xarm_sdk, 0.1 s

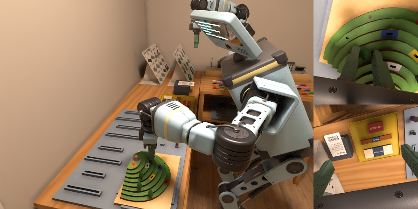R 352 -251 395, 0 0 -100, 0 100 0, 110. L 466 399 83, 0 0 -100, -17 99 0, 22. Base. Camera 288 1016 635, 21 -86 -46, -97 -23 -2
right.set_servo_cartesian([351.7, -250.8, 395.0, 180.0, 0.0, 180.0])
right.set_gripper_position(850)
left.set_servo_cartesian([466.4, 399.5, 83.2, -179.9, 0.2, -170.2])
left.set_gripper_position(168)
base.move(0.0, 0.0, 0.0)

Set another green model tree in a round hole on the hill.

right.set_servo_cartesian([351.6, -251.1, 395.0, 180.0, 0.0, 180.0])
left.set_servo_cartesian([466.3, 397.7, 104.5, -179.9, 0.2, -170.2])
base.move(0.1, 0.1, 0.0)
